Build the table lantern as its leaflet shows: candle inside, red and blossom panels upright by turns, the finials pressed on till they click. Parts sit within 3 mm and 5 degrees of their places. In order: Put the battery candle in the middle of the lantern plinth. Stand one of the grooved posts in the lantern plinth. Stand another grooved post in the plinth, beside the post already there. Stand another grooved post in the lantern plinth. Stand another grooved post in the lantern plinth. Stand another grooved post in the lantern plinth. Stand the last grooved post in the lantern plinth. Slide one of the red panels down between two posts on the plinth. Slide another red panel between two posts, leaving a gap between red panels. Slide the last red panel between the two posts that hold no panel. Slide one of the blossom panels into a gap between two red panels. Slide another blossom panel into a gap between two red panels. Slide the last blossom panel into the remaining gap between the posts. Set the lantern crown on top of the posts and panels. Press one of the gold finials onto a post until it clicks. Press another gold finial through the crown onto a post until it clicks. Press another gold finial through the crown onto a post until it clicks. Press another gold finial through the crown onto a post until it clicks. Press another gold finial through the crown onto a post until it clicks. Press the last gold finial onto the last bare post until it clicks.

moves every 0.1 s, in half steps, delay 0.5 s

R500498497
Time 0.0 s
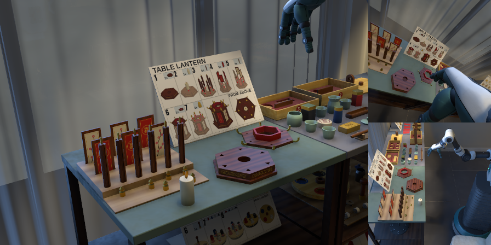C520 R564545503500600500471500596096t515488623i521606624m504606625r487607622l472604602e618554447

hold
Ri501500500r500489501l500498501
Ri502500500m501500500r500458494l502476507
Rm502500500r502436467l506446496
Rm502500500r503448447l507438468
Ri501500500r502475456l504462454
Rr501496479l502488462
Rl500500484
Rr500501495l501500495
Rl500500498
R501498499r500500498
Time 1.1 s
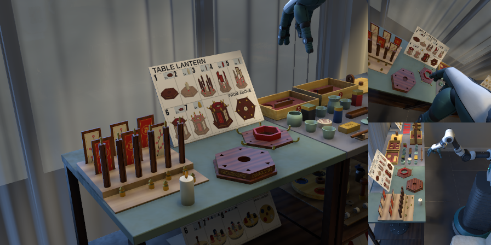C520 R564546503500600500472500596096t515488623i523606624m506606625r490539575l478538577e618554447

R507498501501502499500r500500499
R511502505503504500500
R517504511503506500500r500501499
R523508514503508500500
R529508516503510500500
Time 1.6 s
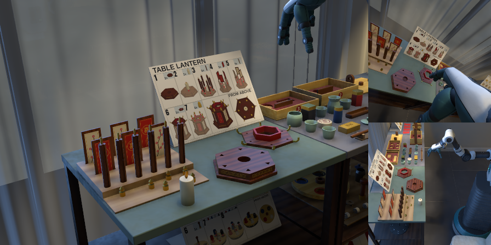C520 R564546503500600500471500596096t515488623i524605624m506606625r490540567l479539560e618555447

R533512518503512500500
R540512522504514498500
R546516522503514497500
R553518523504516496500
R557522524506518497500
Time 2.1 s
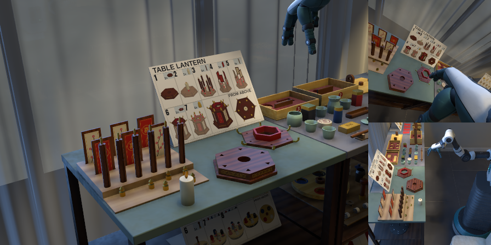C520 R569547506500600502477498597096t515488623i524605624m506606625r490540566l478539560e619558449

R564526525507522498500
R569532527507524498500
R570538528507524498500
R569546530510526501500
R564554531513526504500
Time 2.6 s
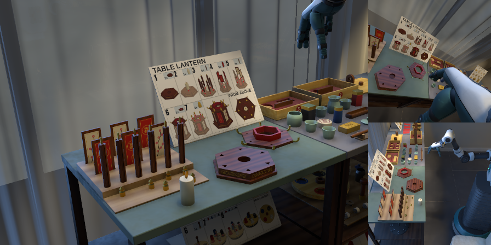C520 R580552512502600505488495599096t515488623i524605624m506606625r490540566l478539560e622565450

R554558530516526504500
R549560527517524505500
R544562526520524508500
R546564524523524508500
R547566520526524508500
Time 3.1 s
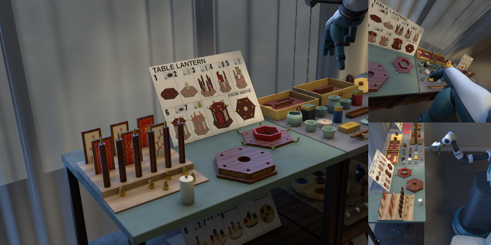C520 R597562520503599511508489599096t515488623i524605624m506606625r490540566l478539560e628580451

R550564514526522508500
R553562509528522508500
R557560501528520508500
R558558494530518506500
R556548490531516505500
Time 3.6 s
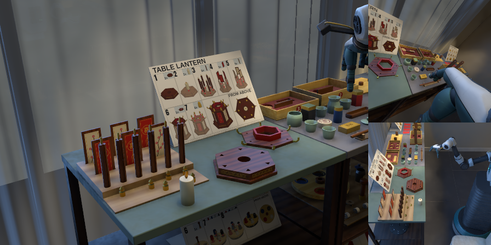C520 R610579529501596529532472591096t515488623i524605624m506606625r490540566l478539560e633598445

R545532488540512508500
R520498491547500512500
R484460499553486517500
R453422505554474521500
R434400506556470526500
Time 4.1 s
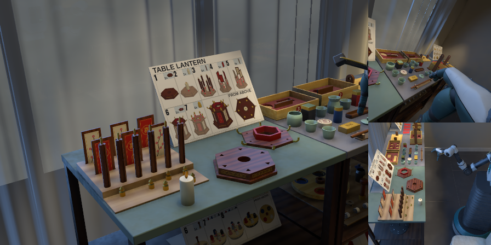C520 R623593530501587549546456577096t515488623i524605624m506606625r490540566l478539560e641617432

R432384499557468527500
R440378493559470525500
R457380487560476521500
R473386485561484514500
R481394482561490506500
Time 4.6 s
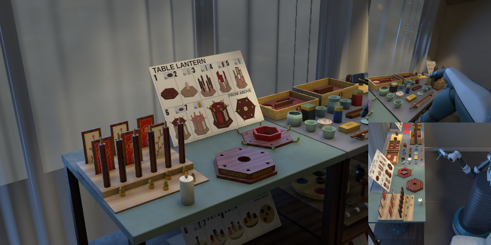C520 R621585531485560579549435558096t515488623i524605624m506606625r490540566l478539560e645625423

R484406482561494497500
R480418478559496490500
R470430474558494483500
R457444467555490475500
R445462465549486466500
